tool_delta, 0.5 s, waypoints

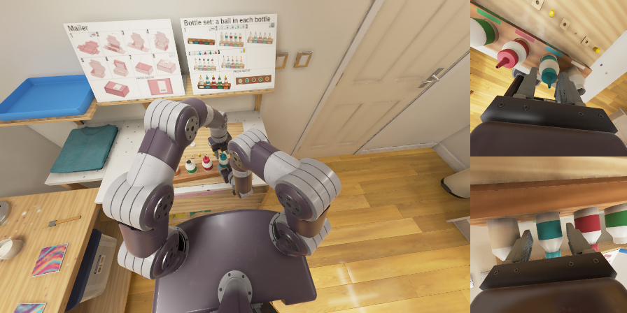R -49 711 414, -38 48 79, -90 0 -43, 67. L -65 646 437, 1 100 -1, 88 0 47, 45. Base. Camera 806, 0 84 54, 100 0 0

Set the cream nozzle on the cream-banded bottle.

R506445443493495497500 L578466507495494390500 B500500500
